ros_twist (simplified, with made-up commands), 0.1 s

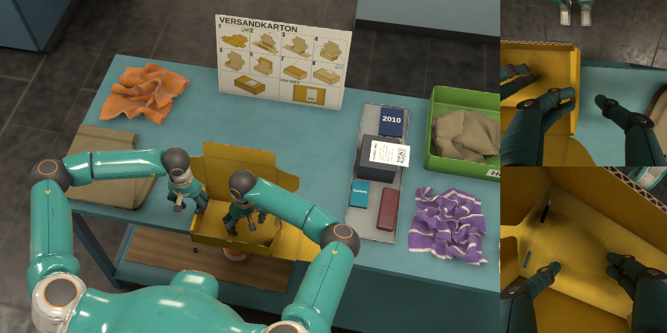R 459 -38 819, 0 0 -100, -54 84 1, 67, tips 0 -43 146, 12 41 146, -12 41 146. L 451 120 888, 0 -3 -100, 0 100 -3, 28, tips 0 25 146, 12 -20 145, -12 -20 145. Base. Camera -241 -281 2287, 52 16 -84, 22 -97 -5

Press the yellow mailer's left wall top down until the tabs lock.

right_twist: {linear: {x: 0.000, y: 0.000, z: 0.000}, angular: {x: 0.00, y: 0.00, z: 0.00}}
right_gripper: {position: 0.071}
right_thumb: {thumb_x: 0.000, thumb_y: 0.000, thumb_z: 0.000}
right_index: {index_x: 0.000, index_y: -0.010, index_z: 0.001}
right_middle: {middle_x: 0.000, middle_y: 0.000, middle_z: 0.000}
left_twist: {linear: {x: 0.000, y: 0.004, z: 0.035}, angular: {x: 0.00, y: 0.00, z: 0.00}}
left_gripper: {position: 0.049}
left_thumb: {thumb_x: 0.000, thumb_y: 0.035, thumb_z: 0.000}
left_index: {index_x: 0.000, index_y: -0.054, index_z: -0.002}
left_middle: {middle_x: 0.000, middle_y: -0.054, middle_z: -0.002}
cmd_vel: {linear: {x: 0.000, y: 0.000}, angular: {z: 0.00}}
